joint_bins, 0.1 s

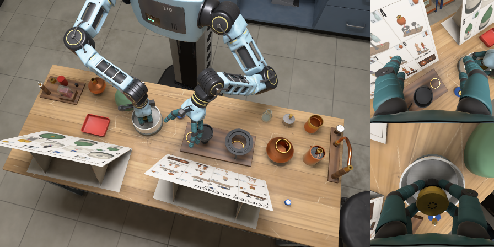R joints 78 7 -90 85 -102 87 42, 430 48 73, 0 0 -100, -81 -59 0, 25, tips 18 -21 130, 19 20 131, -19 16 131, -19 -17 131. L joints 19 48 -1 132 58 -94 105, 478 252 231, 58 -23 -78, -37 -93 0, 112, tips 19 66 131, 19 -66 131, -19 -66 131, -19 66 131. Torso joints 636. Base. Camera 801 476 1214, -33 -21 -92, -43 90 -5

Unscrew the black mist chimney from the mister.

130 128 126 128 130 127 87 15 128 129 128 128 127 127 128 126 127 128 130 127 128 128 128 128 128 128 128 255 128 128 128 128 128 128 128 128 128 128 128 128 128 128 128 128
